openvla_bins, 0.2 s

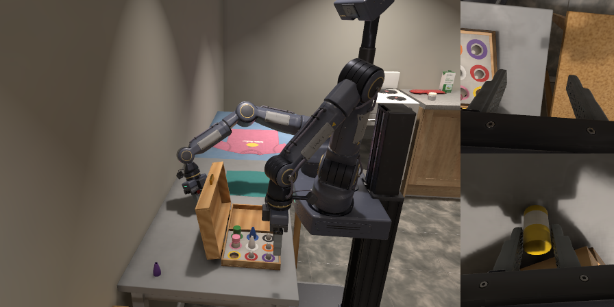R -113 216 1437, 32 94 13, 59 -31 75, 32. L 132 252 969, 0 92 38, -11 38 -92, 70. Base. Camera 783, 0 -92 -38

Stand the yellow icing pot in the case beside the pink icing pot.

128 128 128 128 128 127 52 128 128 128 128 128 128 162 128 128 128
